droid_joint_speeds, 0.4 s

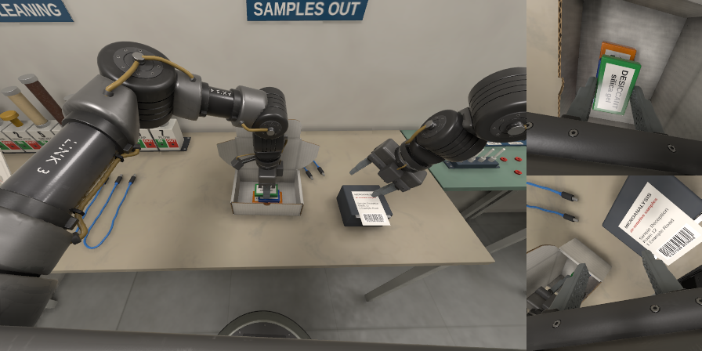R joints 114 53 -114 127 -57 1 25, 481 -258 167, 24 30 -92, -62 -69 -38, 70. L joints 99 -3 -115 82 -66 13 86, 527 6 63, -1 0 -100, 100 1 -1, 44. Torso joints 700. Base. Head 2 49. Camera 129 3 592, 65 2 -76, 4 -100 0

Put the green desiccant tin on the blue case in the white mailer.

[0.00, 0.00, 0.00, 0.00, 0.00, 0.00, 0.00, 0.36, -0.04, -0.01, -0.02, -0.03, 0.02, -0.02, -0.02, 0.64, 0.000, 0.000, 0.000, 0.000, 0.00, 0.00]
